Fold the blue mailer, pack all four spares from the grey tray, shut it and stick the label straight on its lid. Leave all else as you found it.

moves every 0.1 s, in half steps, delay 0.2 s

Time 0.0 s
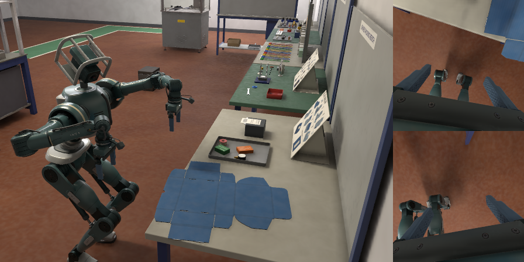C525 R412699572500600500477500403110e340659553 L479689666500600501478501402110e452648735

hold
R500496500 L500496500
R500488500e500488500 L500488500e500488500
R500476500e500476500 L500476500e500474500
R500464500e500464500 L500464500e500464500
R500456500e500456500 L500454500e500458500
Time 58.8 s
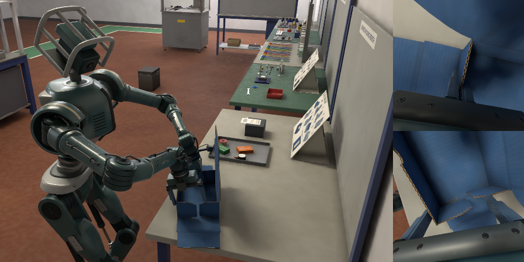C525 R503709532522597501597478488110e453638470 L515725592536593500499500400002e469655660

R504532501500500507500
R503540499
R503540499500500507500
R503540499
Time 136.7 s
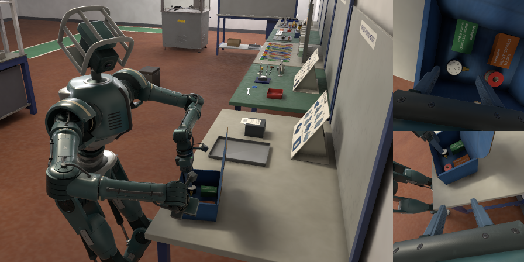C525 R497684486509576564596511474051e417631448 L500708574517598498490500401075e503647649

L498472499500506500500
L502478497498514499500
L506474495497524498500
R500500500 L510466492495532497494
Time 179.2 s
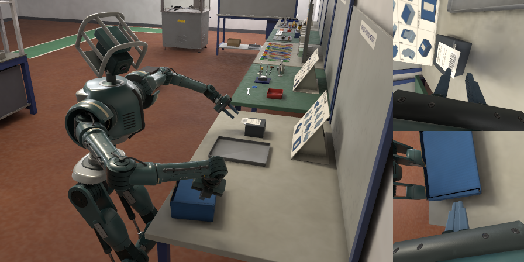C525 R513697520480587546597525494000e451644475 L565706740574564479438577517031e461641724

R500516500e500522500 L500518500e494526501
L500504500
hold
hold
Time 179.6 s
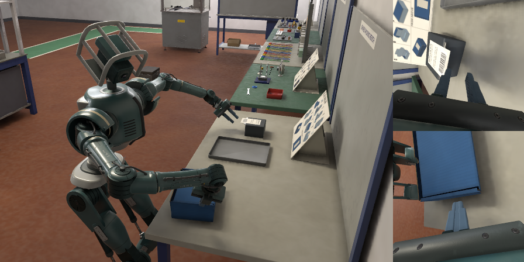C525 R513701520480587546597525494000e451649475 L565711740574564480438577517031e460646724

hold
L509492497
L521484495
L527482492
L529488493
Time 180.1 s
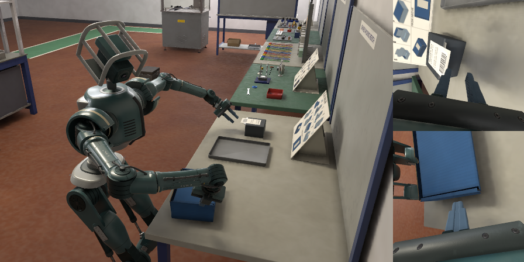C525 R513701520480587546597525494000e451649475 L566710739574564479438577517031e462645724

L528494495
L526502494
L522506493
L519506494
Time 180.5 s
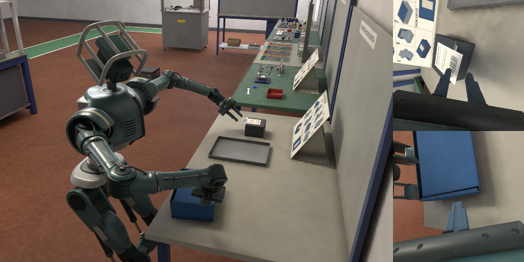C525 R513701520480587546597525494000e451649475 L572707738574564480438577518031e469642721

L512504496
hold
hold
L500500500500500500469
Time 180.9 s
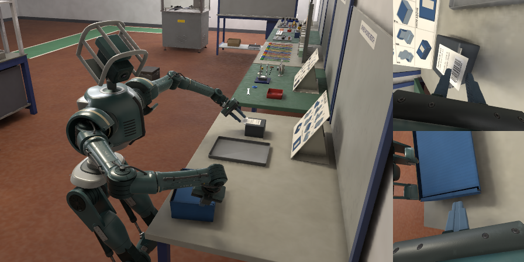C525 R513701520480587546597525494000e451649475 L575709737574564479438576517031e472643720

hold
L500500500
hold
L503498499498500499500
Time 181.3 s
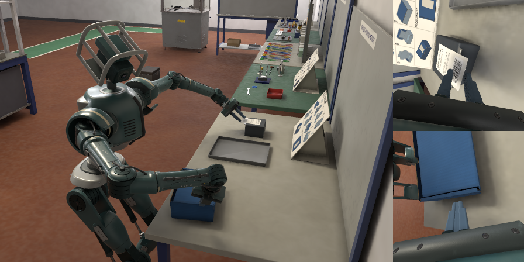C525 R513701520480587546597525494000e451649475 L575709737574565480438576518015e472643720

hold
hold
L506502499
L508494498
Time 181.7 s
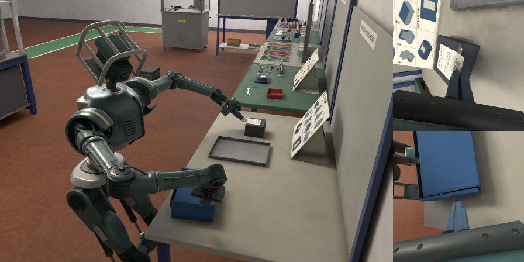C525 R512701520481587546597525494000e451649475 L575708737574564479439577517002e471643721

L511486498
L512480496501500503500
L512472496
L518454495
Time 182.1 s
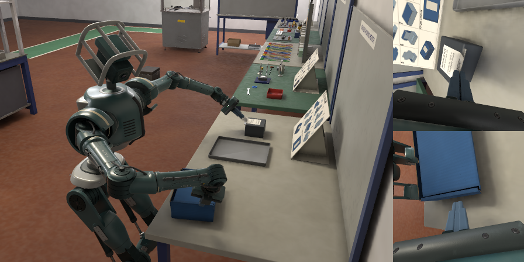C525 R513701520480587546597525494000e451649475 L576705737574564479439577518000e471643721

L522444493
L522440493
L521428495
L521420495
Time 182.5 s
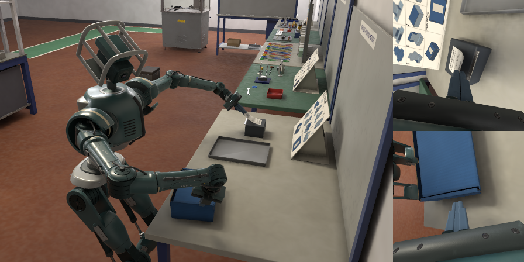C525 R513701520480587546597525494000e451649475 L580695736574564479438577518000e472641721

L512420496
L500432500
L496458502
L497484501
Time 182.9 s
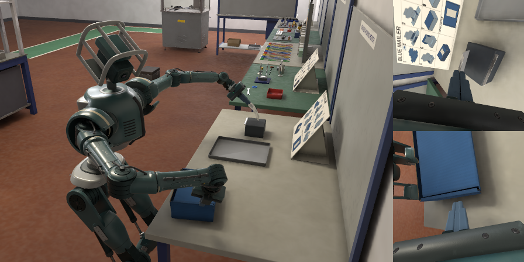C525 R513701520480587546597525494000e451649475 L583678735574564479438577518000e472639720

hold
hold
hold
hold
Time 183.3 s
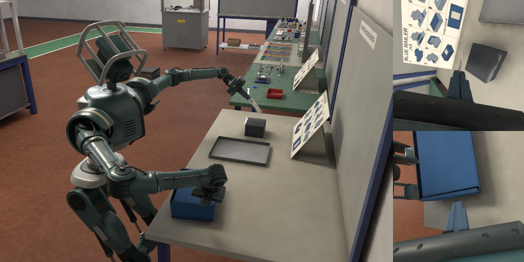C525 R513701520480587546597525494000e451649475 L583675735574564479438577518000e471639720

hold
hold
hold
L494500484
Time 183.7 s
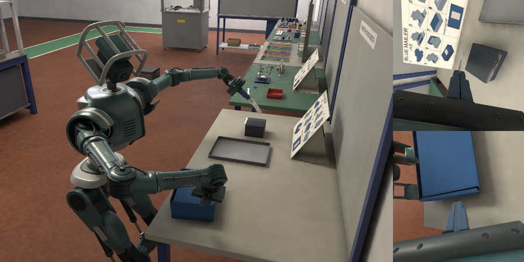C525 R513701520480587546597525494000e451649475 L583675735574564479438577518000e471639721

L490500462
L484498435500498500500
L478500415
L476498404498498499500
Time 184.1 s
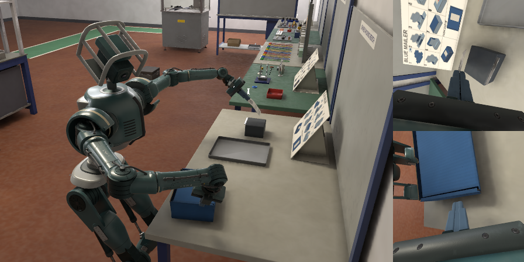C525 R513701520480587546597525494000e451649475 L581675730574564479438577517000e466641723

L474500400500498500500
L473500399500498500500
L474500400499498502500
L474500400499496502500
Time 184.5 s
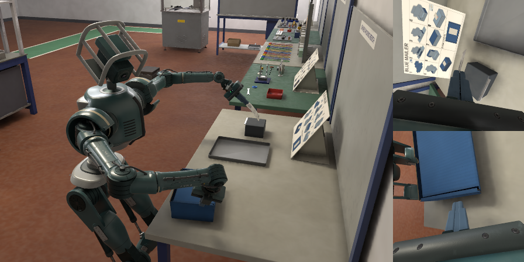C525 R513701520480587546597525494000e451649475 L576675709574564481438577517000e460643725

L474500397
L473500399
L471500398497498501500
L470502402
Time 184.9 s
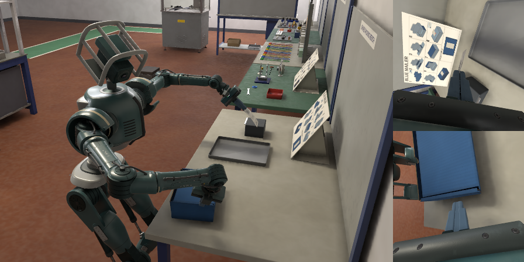C525 R513701520480587546597525494000e451649475 L570675687575564483437577515000e460642725

L467500402500496500500
L466502401
L466502401499498502500
L467500402499498502500
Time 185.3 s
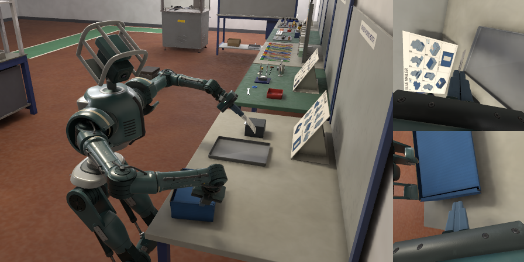C525 R513701520480587546597525494000e451649475 L564675666575564484437577513000e466641723

L467500402500496500500
L466502401
L463502402499498502500e572478455
L458502406499498502500
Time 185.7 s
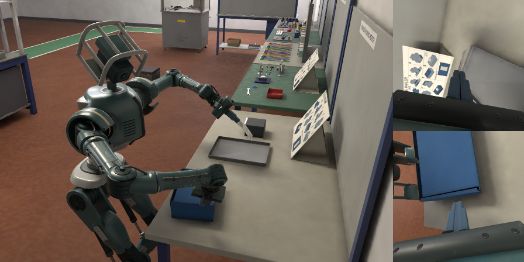C525 R513701520480587546597525494000e451649475 L556675645575564486437577512000e479638717

L455502406500496500500
L452504407
L452504407500498500500e577484417
L451502408500498500500e573480404
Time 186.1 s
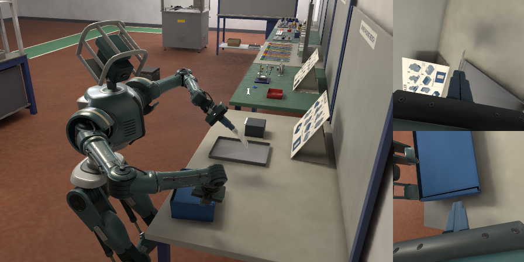C525 R513701520480587546597525494000e451649475 L547675625576564487437577510000e495634704

L451502408499496502500e567482398
L449504409
L446504412500498500500
L441504416500498500500
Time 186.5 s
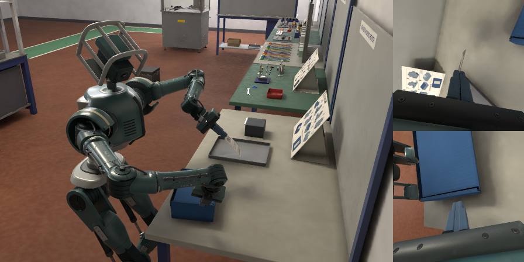C525 R513701520480587546597525494000e451649475 L537676605576564489436577509000e510631682

L437508418
L433510420e516484375
L432508422e499454371
L429508420500498500500e486434369
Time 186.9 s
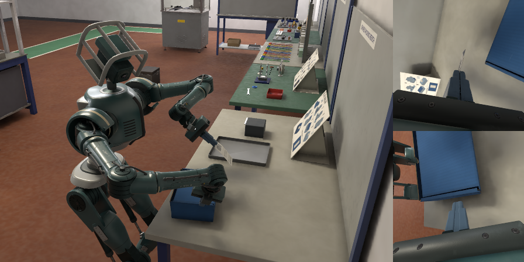C525 R513701520480587546597525494000e451649475 L524677587576564490436577508000e517630656

L432510422e469436372
L437518425e457442378
L447528432e456466397
L462530445e470494426
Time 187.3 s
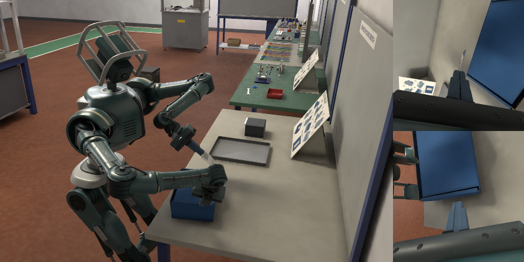C525 R513701520480587546597525494000e451649475 L510679570576564491437577507000e511617628

L479526464
L491524482
L497522493
L498526499
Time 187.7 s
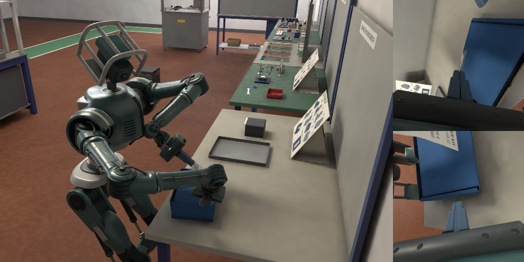C525 R513701520480587546597525494000e451649475 L503685560576564491437577507000e506618616

L497530501
L494530501
R501498503 L492528502
R499492516 L486528503
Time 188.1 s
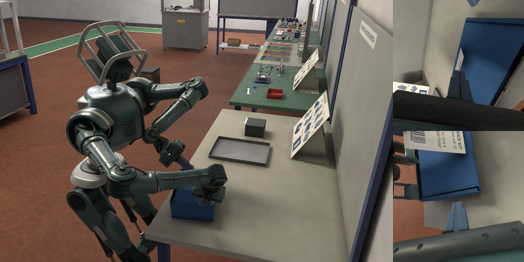C525 R513701520480587546597525494000e451649475 L503691560576564491436577507000e506622614

R498484535 L484528501
R497478561 L486530503502500501500
R497478583 L489528502
R494486598e530492520 L487530501
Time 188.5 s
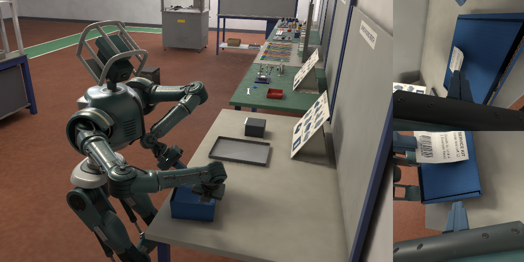C525 R512699525481587546597525494000e452648476 L500697560576564491436577507000e506626611

R493496602502500501500 L487530501
R493512595 L490524500
R493524588 L492520502e495506489
R495532564 L494514501
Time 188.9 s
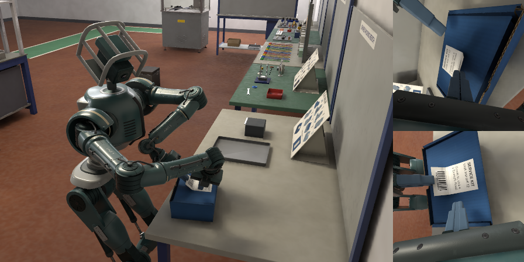C525 R511697545480587546597525494000e459648481 L497703561576564491436577508000e505630608

R497534539
R500528517
R501522506
R500516500
